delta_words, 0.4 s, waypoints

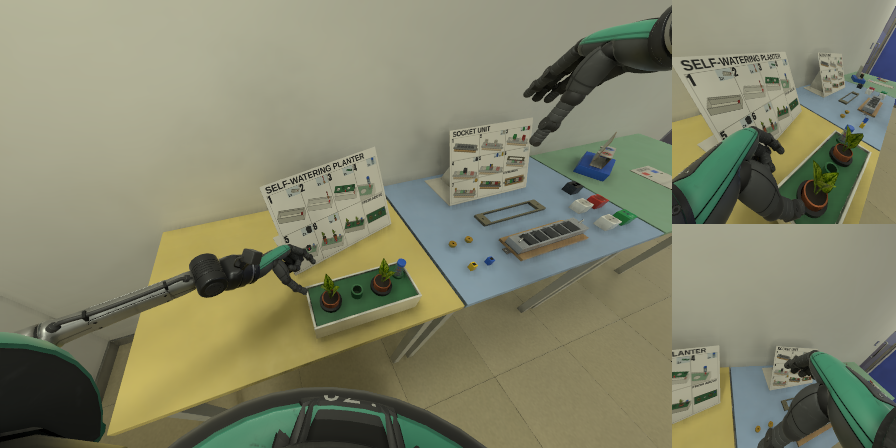R 310 133 362, -15 94 31, 35 -24 91, 96, tips 15 -12 123, 21 106 124, 4 106 125, -13 107 122, -28 104 102. L -72 491 293, 69 72 -12, -16 -1 -99, 47, tips 15 -4 125, 15 -89 126, 6 -43 74, -10 -41 64, -22 -39 57. Base. Head 5 46. Camera 648, 0 73 69, 100 0 0

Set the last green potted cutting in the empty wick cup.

R right 0 tipaway 0t500500500 L left 76 up 36 away 56 tipaway 0 close 1t500500500i500500500m500500499r500501502l501500502 B500501500
